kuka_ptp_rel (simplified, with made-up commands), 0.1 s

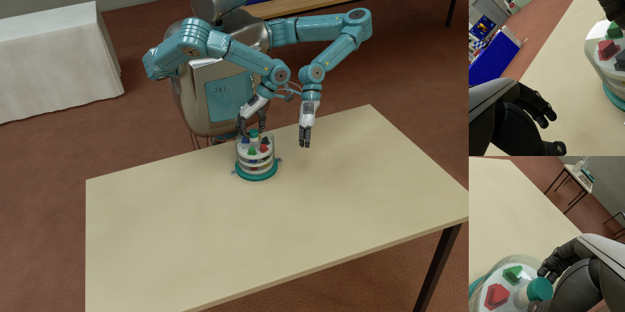R joints 138 -13 -125 90 130 -92 172, 413 -27 159, 0 0 -100, -8 -100 0, 32, tips 13 21 124, 24 68 125, 6 68 124. L joints 116 50 -113 125 60 -50 57, 484 136 111, 0 0 -100, -85 53 0, 29, tips 15 -24 124, 24 -69 125, 7 -69 125. Torso joints 235. Base. Camera 1399 -414 941, -74 23 -64, 38 92 -10

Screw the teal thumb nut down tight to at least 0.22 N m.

R: PTP_REL {A1 -0.90, A2 1.74, A3 2.65, A4 2.95, A5 -5.08, A6 -0.47, A7 -1.99}
R: GRIP(38.6)
R: SET_thumb({thumb_x 1.1, thumb_y -2.3, thumb_z 0.0})
R: SET_index({index_x 0.0, index_y 4.7, index_z 0.0})
R: SET_middle({middle_x 0.0, middle_y 3.7, middle_z 1.0})
L: PTP_REL {A1 0.09, A2 -0.01, A3 0.04, A4 0.05, A5 0.07, A6 -0.07, A7 0.02}
L: GRIP(29.7)
